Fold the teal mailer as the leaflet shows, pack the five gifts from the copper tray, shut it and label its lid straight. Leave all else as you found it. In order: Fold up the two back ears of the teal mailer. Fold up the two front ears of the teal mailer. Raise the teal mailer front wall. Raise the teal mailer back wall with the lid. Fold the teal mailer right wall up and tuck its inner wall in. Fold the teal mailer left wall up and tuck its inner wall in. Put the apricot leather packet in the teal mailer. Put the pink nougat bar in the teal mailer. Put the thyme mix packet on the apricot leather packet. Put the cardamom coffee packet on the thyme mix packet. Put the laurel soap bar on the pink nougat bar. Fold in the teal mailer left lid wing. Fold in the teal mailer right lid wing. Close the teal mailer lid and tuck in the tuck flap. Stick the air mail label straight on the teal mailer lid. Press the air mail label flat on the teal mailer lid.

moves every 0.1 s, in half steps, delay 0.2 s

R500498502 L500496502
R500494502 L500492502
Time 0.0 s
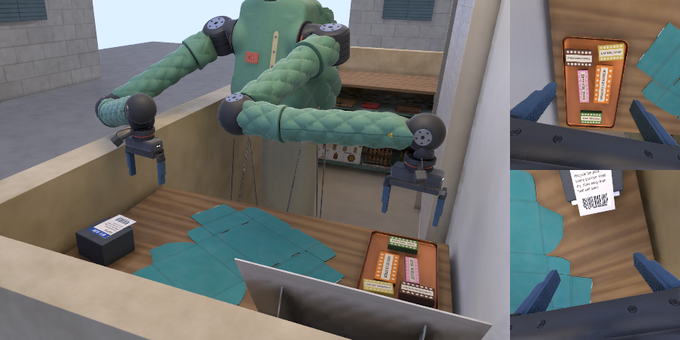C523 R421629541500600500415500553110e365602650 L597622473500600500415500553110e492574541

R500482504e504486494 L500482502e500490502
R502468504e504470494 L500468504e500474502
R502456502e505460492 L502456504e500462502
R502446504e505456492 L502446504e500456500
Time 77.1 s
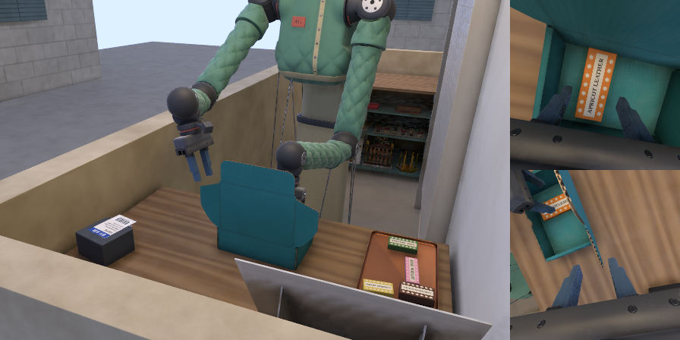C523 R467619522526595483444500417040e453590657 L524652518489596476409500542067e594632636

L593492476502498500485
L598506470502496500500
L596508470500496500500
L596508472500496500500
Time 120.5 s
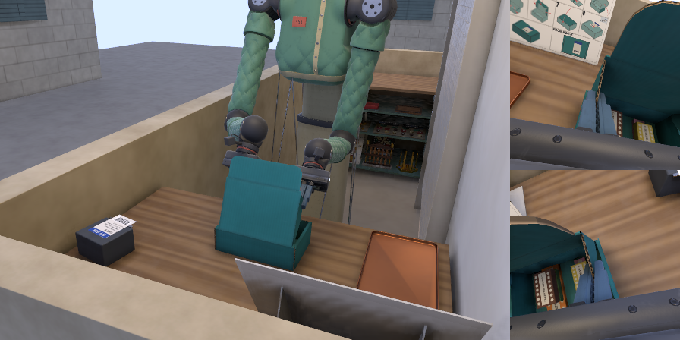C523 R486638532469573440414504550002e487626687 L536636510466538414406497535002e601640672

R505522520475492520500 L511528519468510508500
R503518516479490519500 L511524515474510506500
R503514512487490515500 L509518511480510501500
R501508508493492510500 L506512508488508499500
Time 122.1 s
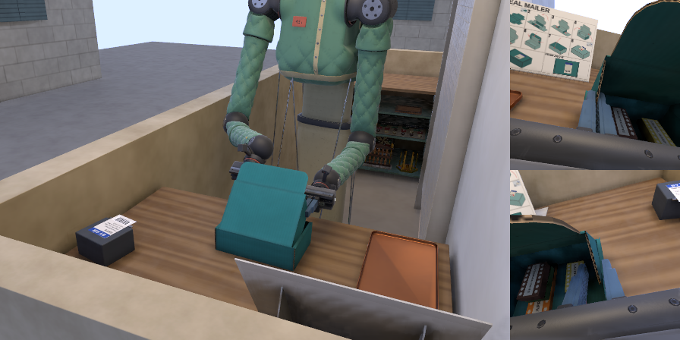C523 R490643540464550422409498540022e484633706 L539643514456508411411502545002e621642676

R539434552517502491540e500498494
R541426542523502489540
R544420527525502488531
R545418513525502486500
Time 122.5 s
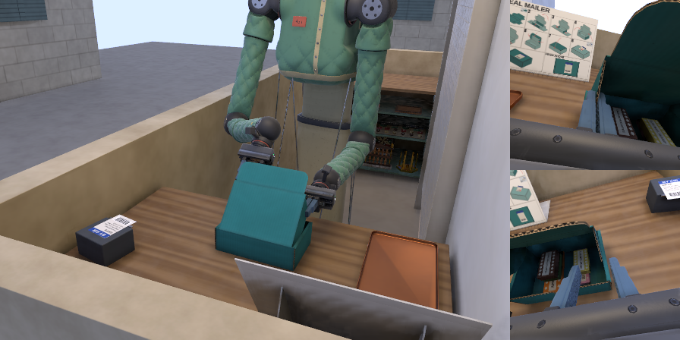C523 R498631552467561428409498541062e485633708 L539643514456508411411502545002e621642676

R547420489525502486500
R548428467525502488500e535466390
R547436449525502488500
R540452439523502488500
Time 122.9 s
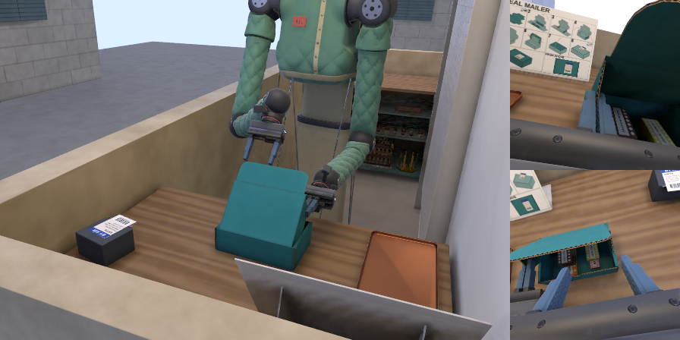C523 R508614550472576441409499542074e493629690 L539643514456508411411502545002e621642676

R526484436515500491500
R510518441508500494500
R499528456
R498526470500500500500
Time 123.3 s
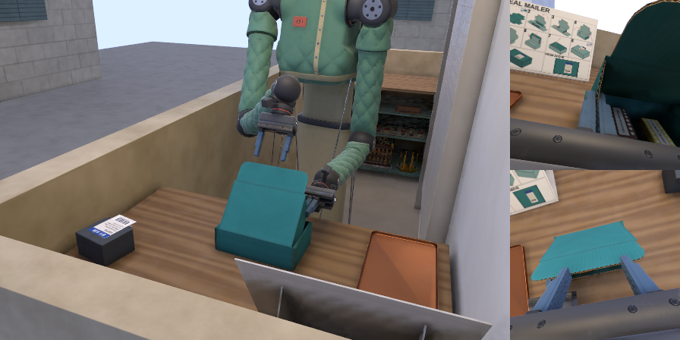C523 R514611536477585452409500542074e500621672 L539643514456508411411502545002e621642677

R504524496
R509524517496500502500
R510524525488500505500
R507524522482500507500
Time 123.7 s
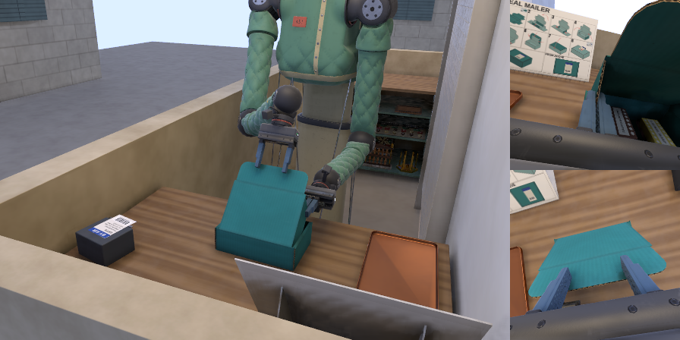C523 R515618533477584451409499542074e501621673 L539643514456508411411502545002e621642677

R505530518481500509500
R503536516479500509500
R503538510477500511500
R500540506475500512500e483516543
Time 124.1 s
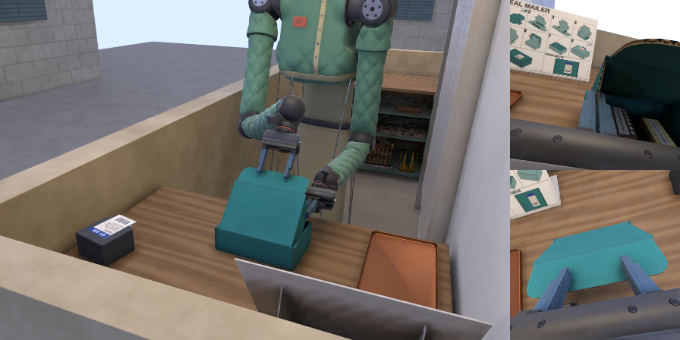C523 R516623536472575440409500543074e500627683 L539643515456507411411502545002e621642677

R498534500475500512500
R496528500477500512500 L500498502502502500518
R496516500481498509500
R498508502487498509500 L500496506
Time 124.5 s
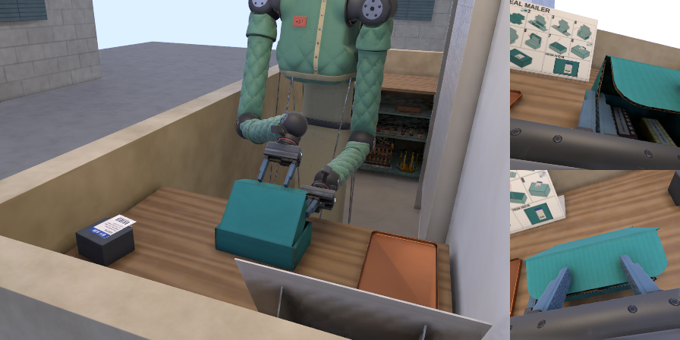C523 R516630536466559427410501543074e498630692 L539643515455507411411502545002e621642676

R496504504494500504500 L508494526504500498500
L517494543504498498500
L522494535514498493500
L523496517525500488500
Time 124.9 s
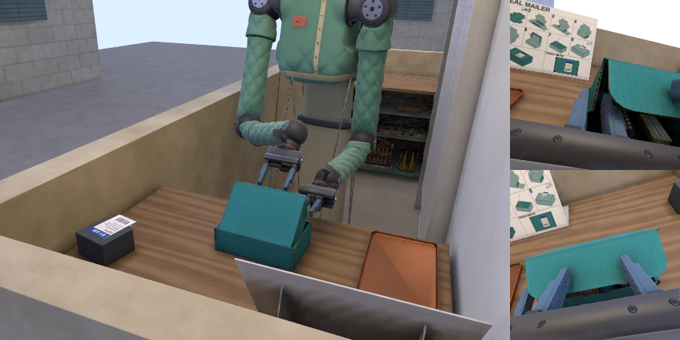C523 R516631536464553423409500542074e497631695 L541643519456509411410502545020e623642681

L524498504531500486500
L524498502531498486500
R496500500 L522492501531498486500
L520488499533498486500
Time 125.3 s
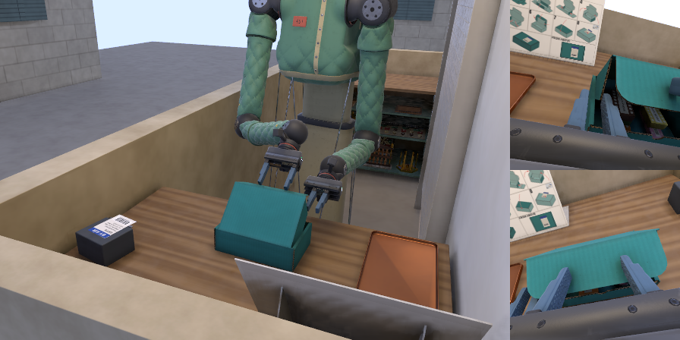C523 R516631536464553423409500542074e497631695 L547643521458531415410501544020e627641679

L512482495533498486500
L501476492531498486500
L495474490531500484500
L493472490531500484500
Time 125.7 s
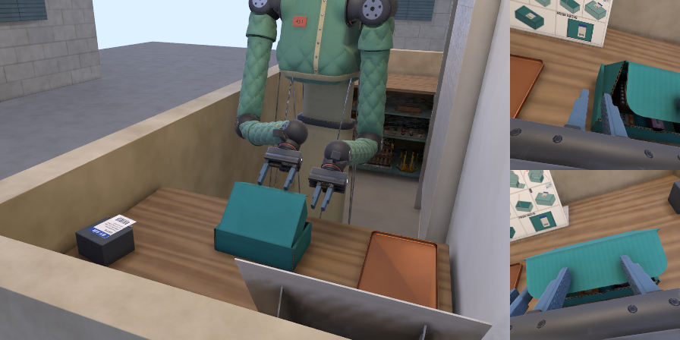C523 R516631536464553423409500542074e497631695 L549640520464555425410500543020e626641669

L493472488533498486500
L491472487531500486480
L480460469523512485500
L467448452517526487500
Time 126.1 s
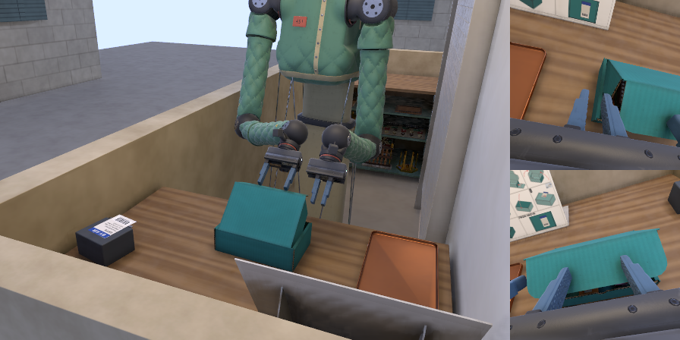C523 R516631536464553423409500542074e497631695 L548635517471574440410500543020e620639653

L453450449515532487500
L443462458513532487500
L433488484511534489500
L422514509513534489500e462474444
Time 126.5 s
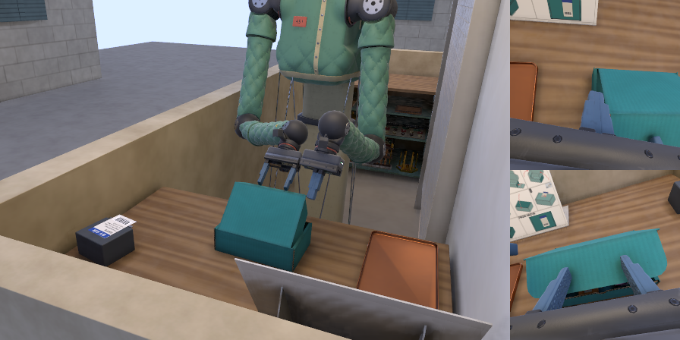C523 R516631536464553423409500542074e497631695 L538626506468584456421503561000e616631629

L417530521513534487500
L419530521511532489500
L419532521513532489500
L427530521511530489500
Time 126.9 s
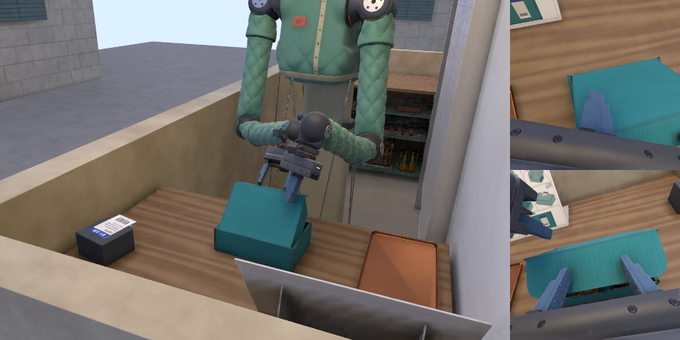C523 R516631536464553423409500542074e497632695 L521632508467590472439502580000e609627619

L455522521507520492500
L491514521
L503504514
hold
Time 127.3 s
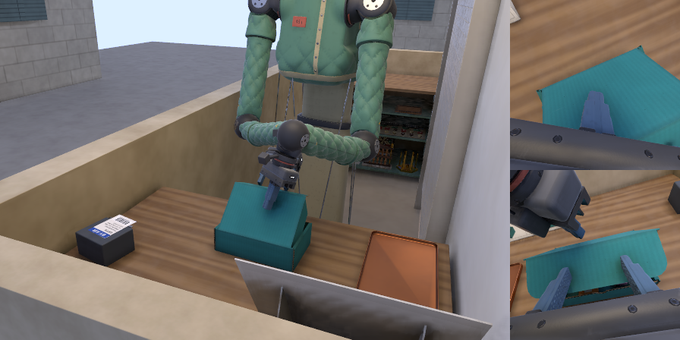C523 R516632536464553423409500542074e497632695 L511638512469594483452500588000e605624615

hold
hold
hold
L500498504
L502496504
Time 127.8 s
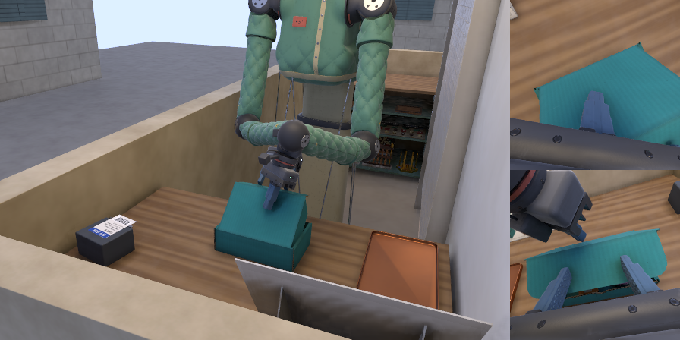C523 R516631536464553423409500542074e497632695 L511638512469593483452500588000e605624615

hold
hold
hold
R494512494494500504500 L500502504
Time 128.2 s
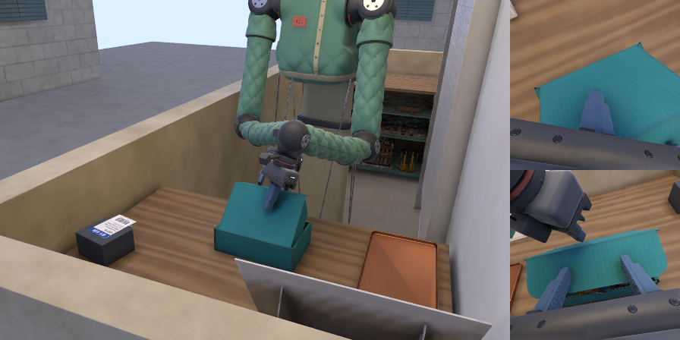C523 R516631536464553423409500542074e497632695 L512638512469593483452500588000e605624615

R489528487488500507500 L500506504502500498500
R489534489486500505500 L503506508502500496500
R491528491486500505500 L503506510
R494526492488500507500 L505508512502500498500
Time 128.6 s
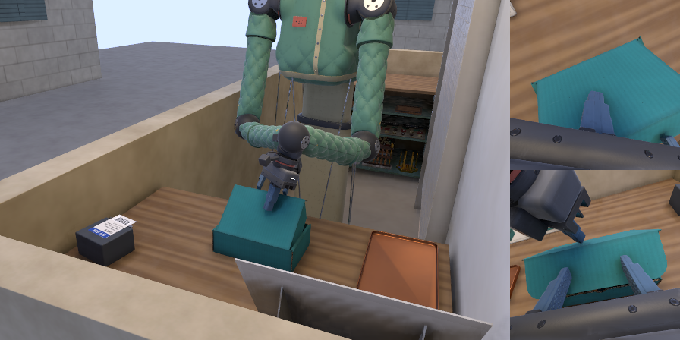C523 R515636534463547420409500542074e497632697 L512639513470594483452500587000e605624615

R496526494488500507500e498498498 L507508514504500496500
R496526498488502507500e498500498 L507510516
R496522498490502505500e502500498 L505510514502500496500
R496512498494500502500e504498496 L505506510
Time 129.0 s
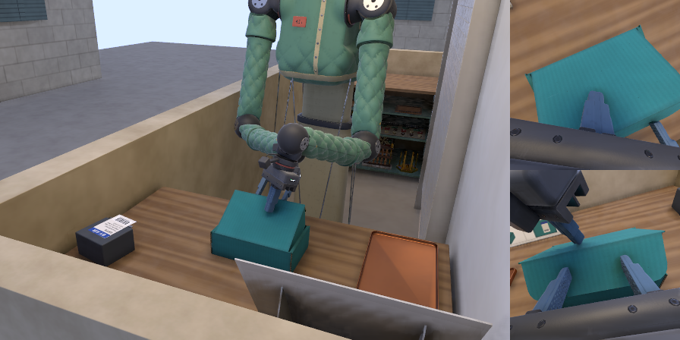C523 R515642533461539416409500542074e497633699 L513641515472595484452500587000e606625616

Re501496492
hold
hold
L489486489502494498500
L478478471502486498500
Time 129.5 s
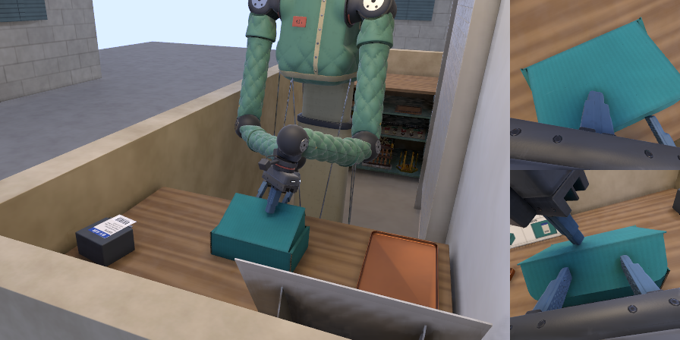C523 R515644533461537415409500542074e497633700 L513642516473595485452500587000e607625617

R494498500 L467486448504480496500
L460504434504476494500
L457514427504472494500
L459522428504472494500
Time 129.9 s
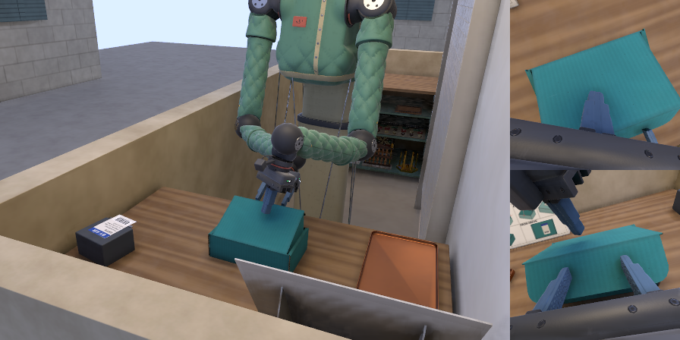C523 R515644533461536415409500542074e497633700 L508641507477596484442499581000e596619609

L466536436504472494500
L473550450504474494500
L484556473502484496500
L498550496
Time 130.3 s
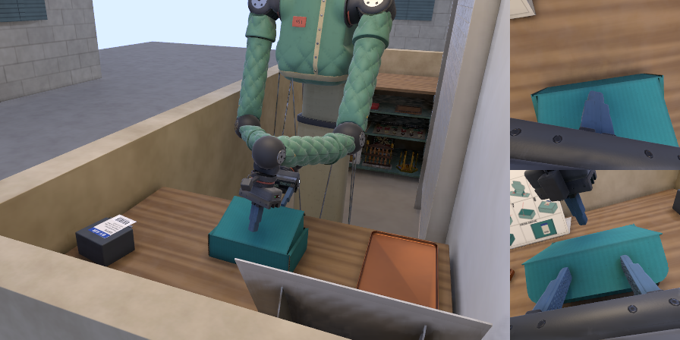C523 R515644533461536415409500542074e497633700 L500648492485598484426499568000e583609600

L507532516
L507512522
L507504518
L503504512500500500500
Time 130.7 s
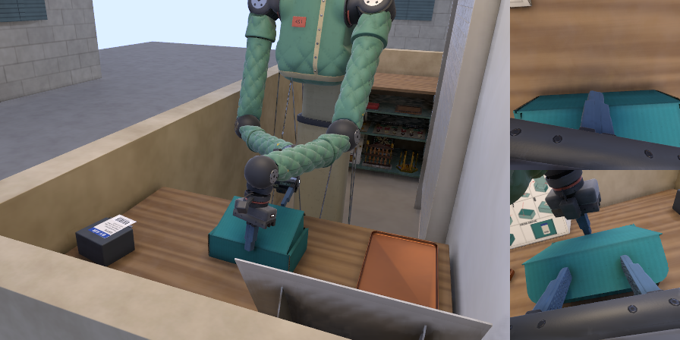C523 R515644533461536415409500542074e497633700 L499657490487598484423500564000e583610602

hold
hold
R496500494498500500500
R493502488
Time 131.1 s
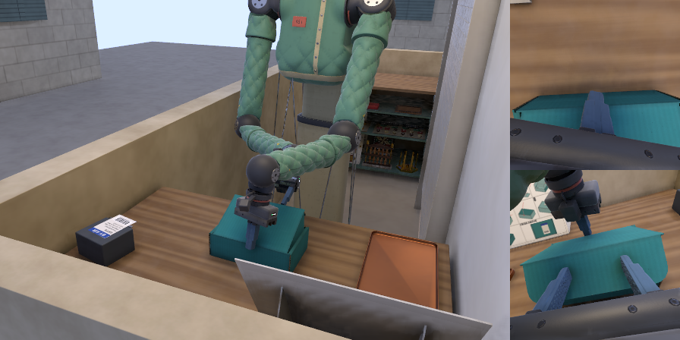C523 R515644533461536415409500542074e497633700 L500657491486598483423500564000e583611602

R491498485498500502500
R491496483
R491496483
R491496485
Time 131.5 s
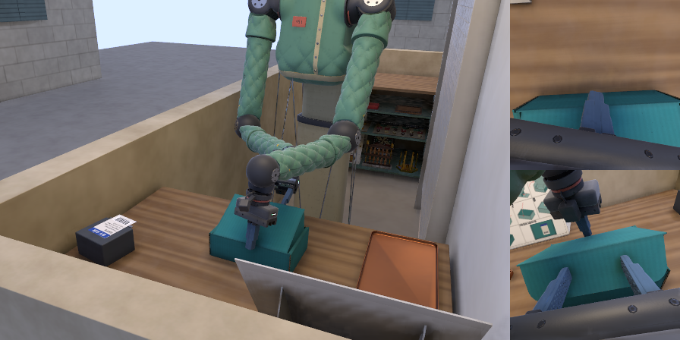C523 R514644531461535415409499542074e497633698 L500657491486598483423500564000e583611602

R491498487
R491502487
R493504488
hold
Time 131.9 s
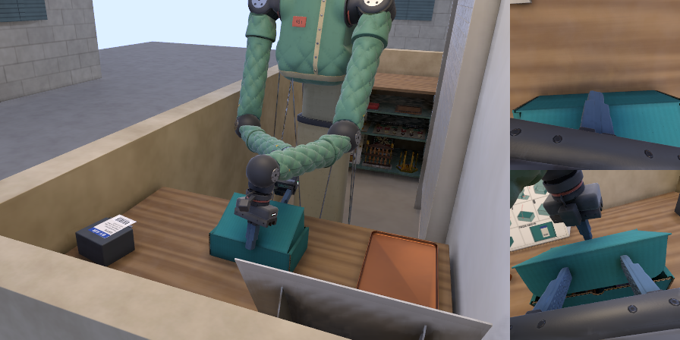C523 R513644529461535415409499542074e497632696 L500657491486598483423500564000e583611602

hold
R496500494
R496502494
R496510498
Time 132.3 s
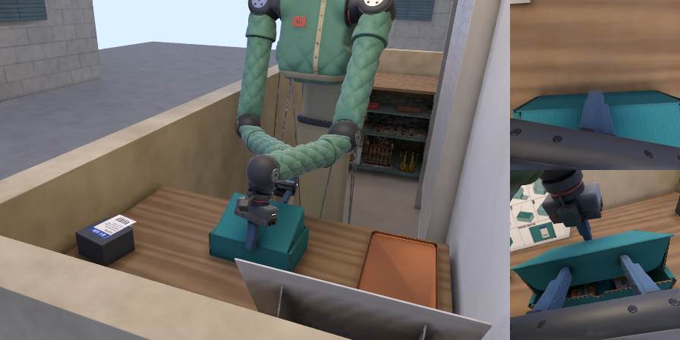C523 R512644528460535415409499542074e498632696 L500657491486598483423500564000e583611602

R498520500
R498524502
R500524504e497496492
R500524504
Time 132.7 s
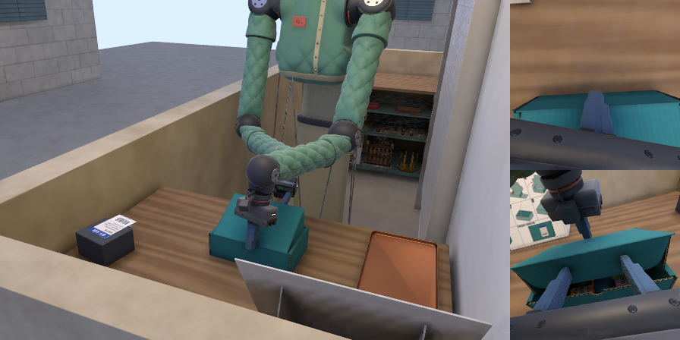C523 R512647528460535415409499542074e498632697 L500657491486598483423500564000e583611602

R500520504
R500510504
hold
hold
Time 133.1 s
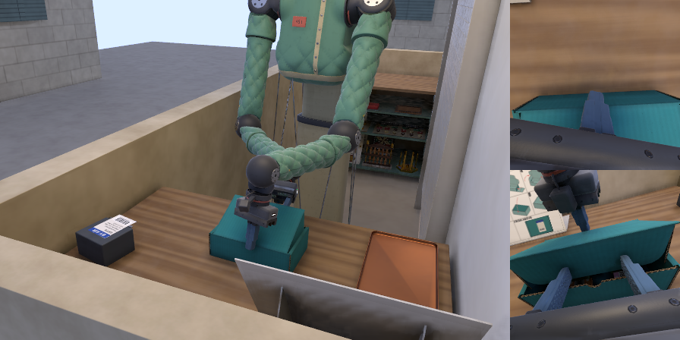C523 R513652529461535415409499542074e498633697 L500657491486598483423500564000e583611602

L500482502
L500462500500502500500
L509444519498514502500
L521442545496526504500
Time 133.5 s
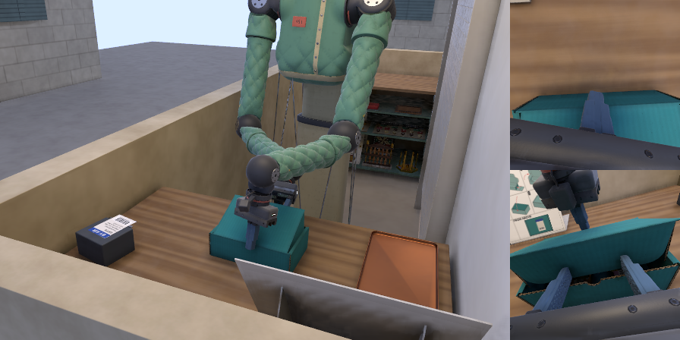C523 R513652529461535415409499542074e498633697 L500656491486598484423500564000e583611602

L532452560496532504500
L536464566496532504500e546532529
L540482568496532504500
L540500562496530504500
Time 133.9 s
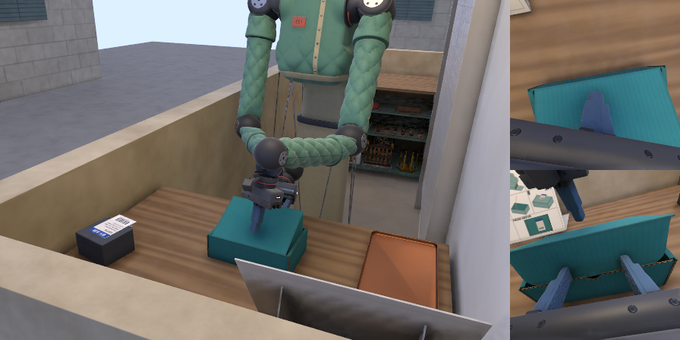C523 R513652529461535415409499542074e498633697 L505645501480597484437500577000e594618608

L527512542500520502500
R500498506 L513518521502508498500
R508498524 L505520512
R513494541500500500460 L505522510504500496500
